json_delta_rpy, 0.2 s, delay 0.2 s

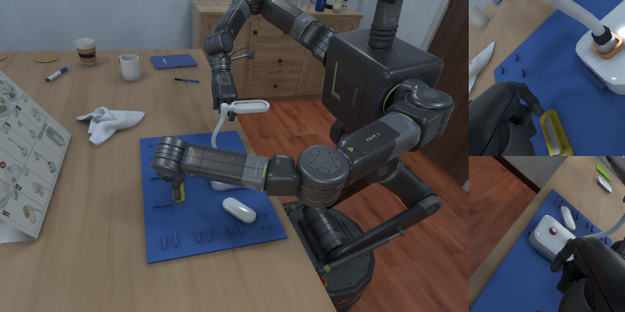R 429 -130 111, 0 0 -100, -1 100 0, 34, tips 15 13 110, 15 81 111, 6 43 74, -10 40 66, -21 39 60. L 619 82 22, 1 0 -100, 8 100 0, 35, tips 15 -12 111, 15 -81 112, 6 -44 74, -10 -40 66, -21 -39 59. Base. Camera 679 696 626, -26 -74 -62, -96 27 8

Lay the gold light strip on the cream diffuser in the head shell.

{"left": {"position": {"x": -0.1, "y": -0.3, "z": -1.7}, "grip": 0.35, "thumb": {"thumb_x": 0.5, "thumb_y": -2.5, "thumb_z": -2.5}, "index": {"index_x": 0.5, "index_y": 2.6, "index_z": -2.5}}}
